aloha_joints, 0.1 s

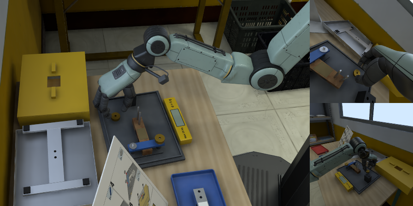R joints -11 17 94 13 -76 -20, 650 177 60, 1 0 -100, 84 54 0, 32, tips 19 30 148, 31 82 150, 8 81 149, -13 51 68. Torso joints 668. Base. Camera 444 925 951, 8 -67 -74, -98 -20 8
[-0.197, 0.289, 1.646, 0.226, -1.323, -0.358, 0.28, 0.019, 0.030, 0.148, 0.031, 0.082, 0.150, 0.008, 0.081, 0.149, -0.013, 0.051, 0.068, 0.668, 0.000, 0.000, 0.000]

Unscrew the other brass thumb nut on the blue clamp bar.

[-0.229, 0.293, 1.772, 0.161, -1.433, -0.240, 0.30, 0.019, 0.029, 0.148, 0.031, 0.084, 0.150, 0.008, 0.083, 0.149, -0.013, 0.048, 0.076, 0.668, 0.000, 0.000, 0.000]
